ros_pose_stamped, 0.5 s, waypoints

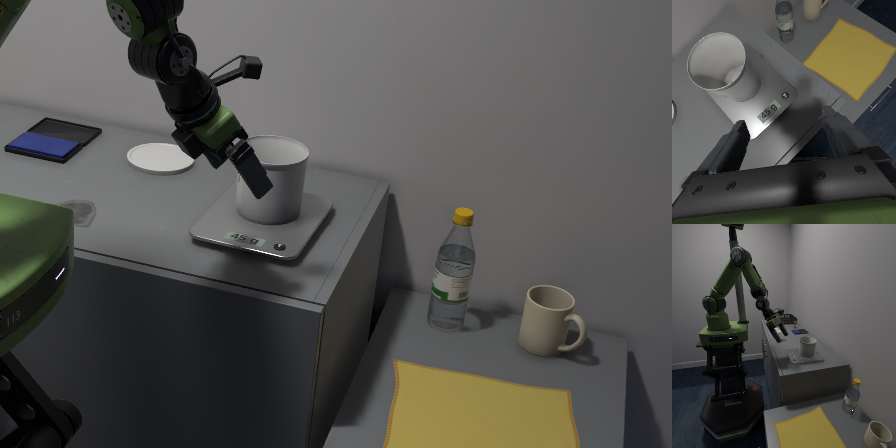R 252 390 159, 34 46 -82, 80 -60 0, 94. Camera 662 -939 808, -18 87 -46, 96 25 11
pose: {position: {x: 0.2518, y: 0.3899, z: 0.1587}, orientation: {x: -0.854, y: -0.425, z: -0.268, w: 0.135}}
gripper: {position: 0.0937}

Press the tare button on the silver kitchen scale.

pose: {position: {x: 0.2507, y: 0.3881, z: 0.1604}, orientation: {x: -0.855, y: -0.424, z: -0.266, w: 0.134}}
gripper: {position: 0.0936}
